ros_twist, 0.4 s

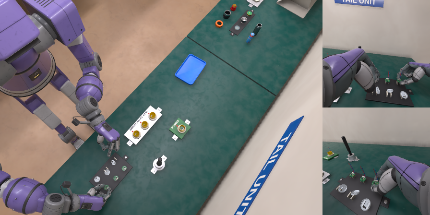R 544 -156 37, -11 63 -76, 98 18 0, 6, tips 15 31 124, 15 62 125, 7 44 66, -10 41 58. L 474 -43 109, 43 -56 -71, -90 -36 -26, 0, tips 21 -44 81, 17 -47 124, 6 -43 75, -10 -40 66. Base. Camera 730 -87 1128, -20 32 -93, 78 62 5

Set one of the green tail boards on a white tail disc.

right_twist: {linear: {x: -0.124, y: -0.001, z: 0.008}, angular: {x: -0.01, y: 0.03, z: -0.27}}
right_gripper: {position: 0.000}
right_thumb: {thumb_x: 0.000, thumb_y: 0.000, thumb_z: 0.000}
right_index: {index_x: 0.000, index_y: 0.000, index_z: 0.000}
right_middle: {middle_x: 0.000, middle_y: 0.001, middle_z: -0.004}
right_ring: {ring_x: 0.000, ring_y: 0.003, ring_z: -0.003}
left_twist: {linear: {x: 0.000, y: 0.000, z: 0.000}, angular: {x: 0.00, y: 0.00, z: 0.00}}
left_gripper: {position: 0.000}
left_thumb: {thumb_x: 0.000, thumb_y: 0.000, thumb_z: 0.000}
left_index: {index_x: 0.000, index_y: 0.000, index_z: 0.000}
left_middle: {middle_x: 0.000, middle_y: 0.000, middle_z: 0.000}
left_ring: {ring_x: 0.000, ring_y: 0.000, ring_z: 0.000}
cmd_vel: {linear: {x: 0.000, y: 0.000}, angular: {z: 0.000}}
